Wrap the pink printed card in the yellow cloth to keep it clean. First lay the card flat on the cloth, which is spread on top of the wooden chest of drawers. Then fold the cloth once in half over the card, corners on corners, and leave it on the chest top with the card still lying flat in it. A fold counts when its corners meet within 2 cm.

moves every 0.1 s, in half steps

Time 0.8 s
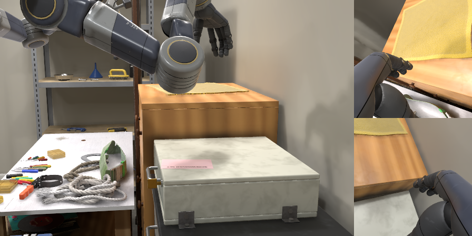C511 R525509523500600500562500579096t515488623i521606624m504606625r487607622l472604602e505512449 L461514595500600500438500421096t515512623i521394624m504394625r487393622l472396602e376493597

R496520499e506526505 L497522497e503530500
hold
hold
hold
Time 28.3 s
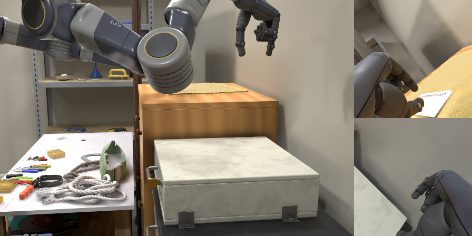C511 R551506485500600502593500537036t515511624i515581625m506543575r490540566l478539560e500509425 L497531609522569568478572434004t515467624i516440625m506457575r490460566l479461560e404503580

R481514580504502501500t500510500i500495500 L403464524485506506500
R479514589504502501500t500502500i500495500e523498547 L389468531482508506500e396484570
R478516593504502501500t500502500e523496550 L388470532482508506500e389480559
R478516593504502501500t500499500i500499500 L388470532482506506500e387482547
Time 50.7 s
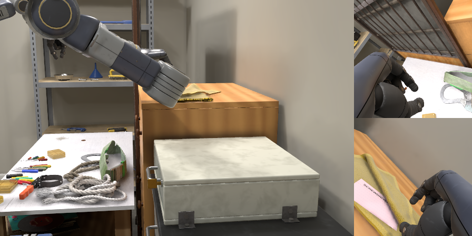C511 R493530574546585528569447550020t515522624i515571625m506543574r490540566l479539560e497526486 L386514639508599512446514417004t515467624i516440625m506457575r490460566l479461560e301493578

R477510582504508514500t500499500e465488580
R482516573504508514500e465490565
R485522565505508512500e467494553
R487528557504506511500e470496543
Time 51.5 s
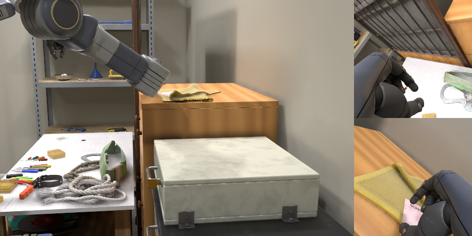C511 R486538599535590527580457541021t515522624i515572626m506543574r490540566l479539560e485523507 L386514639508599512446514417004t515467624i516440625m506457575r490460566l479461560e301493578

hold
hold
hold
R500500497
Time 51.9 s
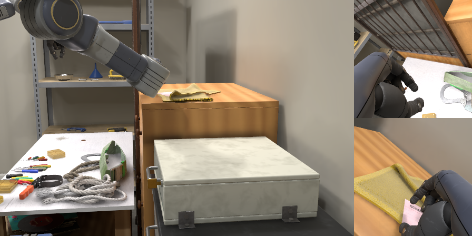C511 R486538599535590527580456541021t515522624i515572626m506543574r490540566l479539560e485523507 L386514639508599512446514417004t515467624i516440625m506457575r490460566l479461560e301493578

R504500498499504504500
R508500499497514510500
R515502504498526519500
R521504506497538529500
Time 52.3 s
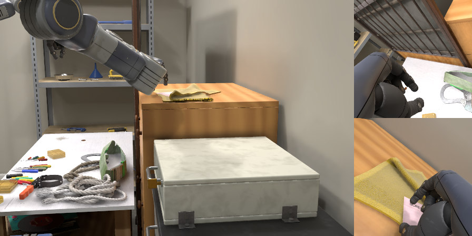C511 R488539599530593522588464532021t515522624i515572626m506543574r490540566l479539560e483522511 L386514639508599512446514417004t515467624i516440625m506457575r490460566l479461560e301493578

R525504507499546533500
R526504506501548534500
R526506503503546531500
R524508502507542529500
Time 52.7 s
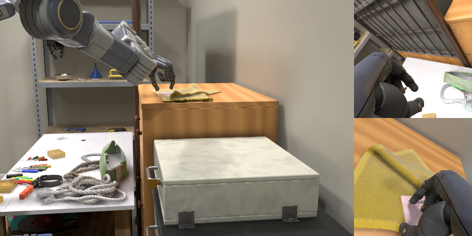C511 R493541601510598515599491494021t515522624i515572626m506543574r490540566l479539560e475516519 L386514639508599512446514417004t515467624i516440625m506457575r490460566l479461560e301493578

R517512501505532522500
R510518498504516511500
R504518498503506503500
R501518496
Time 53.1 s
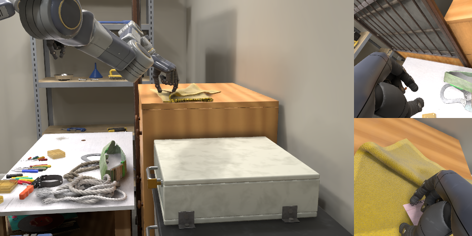C511 R495543602505598517598499482021t515521624i515572625m506543574r490540566l479539560e473514522 L386514639508599512446514417004t515467624i516440625m506457575r490460566l479461560e301493578

R501516496499500502500t500498500i500502500
R503516497t500497500
R504516495t500495500i500505500e504500498
R505516497t500494500i499506500
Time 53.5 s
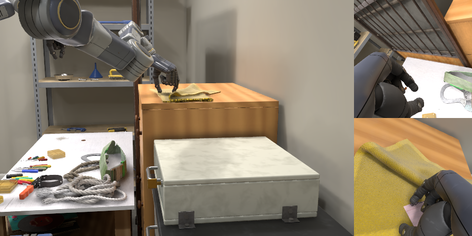C511 R495543602505598517598498482022t515520624i516572625m506543574r490540566l479539560e474514522 L386514639508599512446514417004t515467624i516440625m506457575r490460566l479461560e301493578

R507516495t500492500i499509500
R507514495t500492500i499510500
R507514495t500490500i499510500
R507514495t500490501i499509501
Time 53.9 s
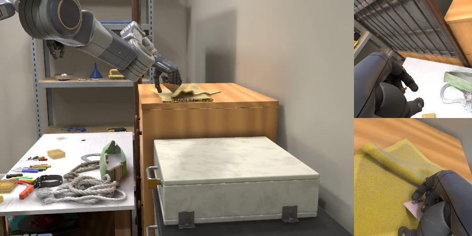C511 R496544602504598517598499482031t515515624i515580625m506543574r490540566l479539560e474513521 L386514639508599512446514417004t515467624i516440625m506457575r490460566l479461560e301493578

Rt500489501i499509501
R505514494t500489500i500509500
R507514495t500487500i500511500
R507514495t500487499i500512499
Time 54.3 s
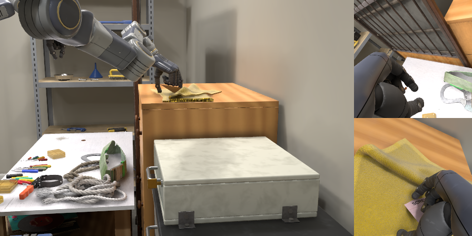C511 R497544601504598517598499482038t515511624i515584626m506543574r490540566l479539560e475513521 L386514639508599512446514417004t515467624i516440625m506457575r490460566l479461560e301493578

R507514495t500485499i500513499
R507514495t500486499i500512499
Rt499485499i500513499
R504514495t499487499
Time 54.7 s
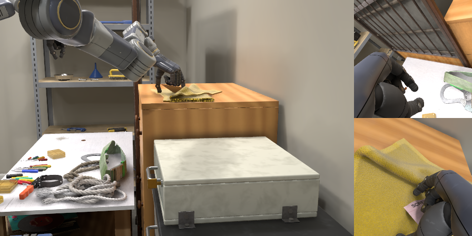C511 R498544601504598517598499482047t516505624i515591625m506543574r490540566l479539560e475513521 L386514639508599512446514417004t515467624i516440625m506457575r490460566l479461560e301493578

Rt499494500i500503500
Rt499509501i500489501m500500498r500500498l500500498
Rt500519500i501480500m500500497r500500497
Rt500523499i501476499m500500497l501500497
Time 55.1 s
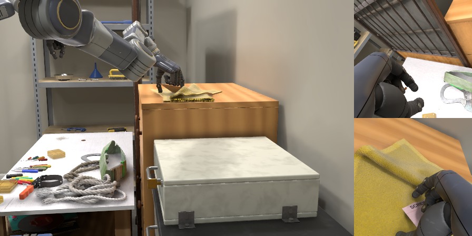C511 R499544601504598518598499482041t516508625i515586626m506543573r490540565l479539558e475513521 L386514639508599512446514417004t515467624i516440625m506457575r490460566l479461560e301493578

R501514496t500521498i501480498m500500497r500500497
Rt500516497i501485497m500500497r500500497l501501497
Ri501490498m500500497
Rt499505499i500496499m500500497r500500497l500500498
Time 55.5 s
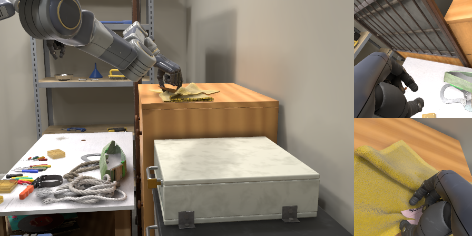C511 R499544601504598517598499482016t516525623i516568624m506543569r491540561l479540555e475513521 L386514639508599512446514417004t515467624i516440625m506457575r490460566l479461560e301493578

R501508496t499496501i499504501m500500497l500500498
R501504496t499497501i499504501m500501499r499501499l500501499
R501494496t498495501i499505501m500501501r499501501l500501501
R501482496t499497500m500500505r500500502l501499502
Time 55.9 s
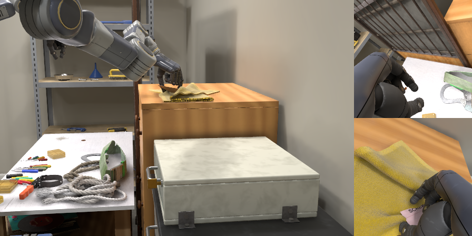C511 R499543601504599517598499482021t516522624i515572625m506544567r490541560l479541554e475513521 L386514639508599512446514417004t515467624i516440625m506457575r490460566l479461560e301493578

R501468498t499490500i500509500m500500506l501498503
R503460500t500498500i500502500m500500506r500500502l501498503
R502464501t500496500i500504500r500500502l500500502
R503474500t500498500r500500502l500500502
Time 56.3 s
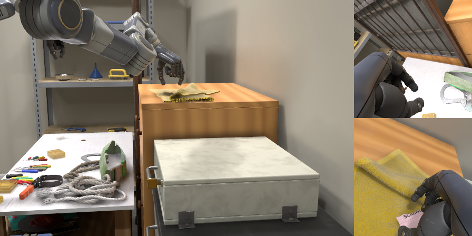C511 R499536602504599517598499482029t515517624i515577625m506544574r490541563l479539557e475509523 L386514639508599512446514417004t515467624i516440625m506457575r490460566l479461560e301493578

R501484498r500500502
Rr500500502l500500502
Rr500500502
hold
R501498496
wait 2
R502498494
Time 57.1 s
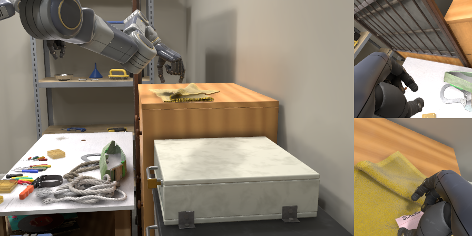C511 R499534602504599517598499482032t515514624i515579625m506544574r490540566l479539560e475508523 L386514639508599512446514417004t515467624i516440625m506457575r490460566l479461560e301493578

hold
R501500496
hold
hold
R496498492499492494500t500507500i500493500
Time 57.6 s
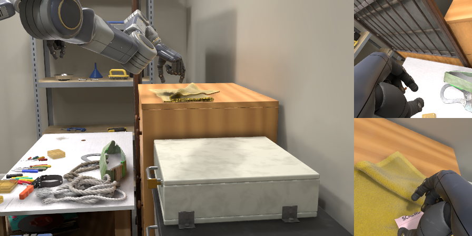C511 R500534602504599517599499483032t515514624i515579625m506544574r490540566l479539560e475508523 L386514639508599512446514417004t515467624i516440625m506457575r490460566l479461560e301493578

R491498485497484487500t500512500i500488500
R488498474494476479500t500512500i500488500
R481496466493468471500t500501500i500498500e529532464
R476496463494464467500t501508498i501492498m500500498r500500499l500500499e534532458
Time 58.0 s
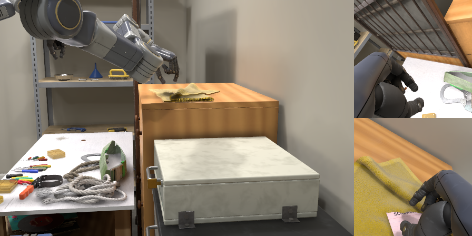C511 R497534596519597515598480504017t515524624i515569625m507544574r490540566l479539560e480514517 L386514639508599512446514417004t515467624i516440625m506457575r490460566l479461560e301493578

R478496461495462465500t500501500i500499500m499500500r499500500l500501500
R478498461499462466500t501507499i501492499m500500499r500500499l500500499
R478498461502464466500t500499501i500501501m500500501r500500501l500500501
R478500461505464465500t500504499i500496499l501500500
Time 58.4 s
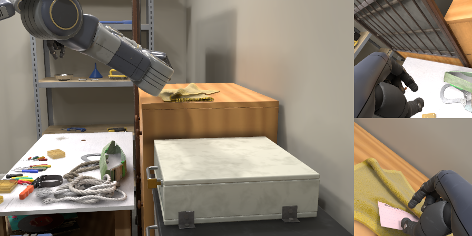C511 R492533589540589523584455530010t515529624i516564625m506544574r490540566l479539559e487522505 L386514639508599512446514417004t515467624i516440625m506457575r490460566l479461560e301493578

R479502462508464468500t500512497i501489497m500500497r500500498l500501498
R484508469510466469500t499499501i499502501m500500501r500500501l501500500e531520430
R492518475511468470500m500500501r500500501l500500501e530514429
R497528482514468473500t500493502i499508502e525516425
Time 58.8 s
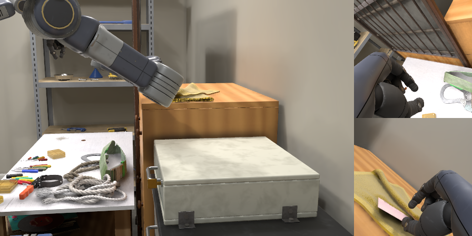C511 R490535584551575542560434545009t515530624i515564626m506544574r490540566l479539560e494527490 L386514639508599512446514417004t515467624i516440625m506457575r490460566l479461560e301493578

R497532487515470476500e520514428
R499526492512478482500e515508447
R501518493509486489500
R499508494505492494500
